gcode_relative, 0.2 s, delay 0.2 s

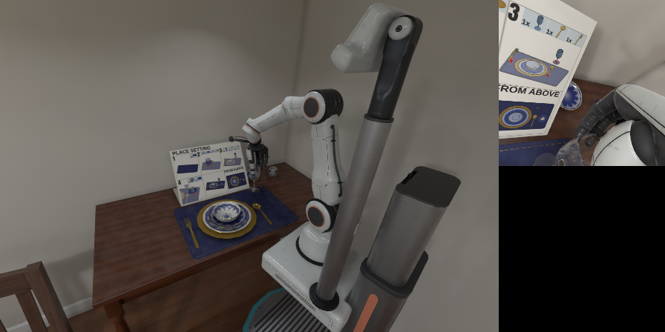R 593 -156 165, -15 3 -99, 63 -77 -12, 50, tips 22 30 177, 30 100 179, 5 101 178, -17 95 173, -40 97 155. Base. Camera -213 643 770, 65 -61 -46, -67 -74 4

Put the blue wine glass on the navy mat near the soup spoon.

G91 G1 X1.4 Y17.1 Z-13.9 A-1.5 B-1.3 C-0.5 S35.2
